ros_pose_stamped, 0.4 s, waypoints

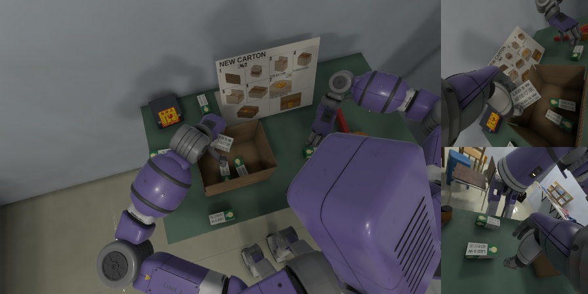R 392 -260 143, -1 7 -100, -72 69 5, 57, tips 15 11 124, 21 83 126, 4 83 126, -13 84 122. L 483 112 287, 1 -1 -100, -67 74 -1, 31, tips 16 -23 124, 21 -69 126, 4 -69 125, -12 -68 121. Base. Camera 214 221 987, 32 -15 -94, -42 -91 0
right_pose: {position: {x: 0.3915, y: -0.2595, z: 0.1426}, orientation: {x: -0.394, y: 0.918, z: 0.033, w: 0.008}}
right_gripper: {position: 0.0575}
right_thumb: {thumb_x: 0.0151, thumb_y: 0.0108, thumb_z: 0.1245}
right_index: {index_x: 0.0210, index_y: 0.0831, index_z: 0.1255}
right_middle: {middle_x: 0.0037, middle_y: 0.0834, middle_z: 0.1255}
right_ring: {ring_x: -0.0129, ring_y: 0.0836, ring_z: 0.1219}
left_pose: {position: {x: 0.4830, y: 0.1116, z: 0.2875}, orientation: {x: -0.359, y: 0.933, z: -0.006, w: 0.004}}
left_gripper: {position: 0.0312}
left_thumb: {thumb_x: 0.0160, thumb_y: -0.0229, thumb_z: 0.1242}
left_index: {index_x: 0.0212, index_y: -0.0694, index_z: 0.1256}
left_middle: {middle_x: 0.0044, middle_y: -0.0689, middle_z: 0.1253}
left_ring: {ring_x: -0.0121, ring_y: -0.0679, ring_z: 0.1212}
base: {forward: 0.0000, left: 0.0000, turn_left: 0.000}

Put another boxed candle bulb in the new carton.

right_pose: {position: {x: 0.3750, y: -0.2577, z: 0.1131}, orientation: {x: -0.531, y: 0.847, z: 0.014, w: 0.000}}
right_gripper: {position: 0.0577}
right_thumb: {thumb_x: 0.0152, thumb_y: 0.0105, thumb_z: 0.1245}
right_index: {index_x: 0.0209, index_y: 0.0833, index_z: 0.1255}
right_middle: {middle_x: 0.0037, middle_y: 0.0836, middle_z: 0.1256}
right_ring: {ring_x: -0.0128, ring_y: 0.0838, ring_z: 0.1219}
left_pose: {position: {x: 0.4769, y: 0.0330, z: 0.2634}, orientation: {x: -0.119, y: 0.993, z: -0.008, w: -0.001}}
left_gripper: {position: 0.0163}
left_thumb: {thumb_x: 0.0157, thumb_y: -0.0339, thumb_z: 0.1217}
left_index: {index_x: 0.0209, index_y: -0.0631, index_z: 0.1235}
left_middle: {middle_x: 0.0045, middle_y: -0.0661, middle_z: 0.1245}
left_ring: {ring_x: -0.0128, ring_y: -0.0664, ring_z: 0.1213}
base: {forward: -0.0003, left: -0.0001, turn_left: 0.000}
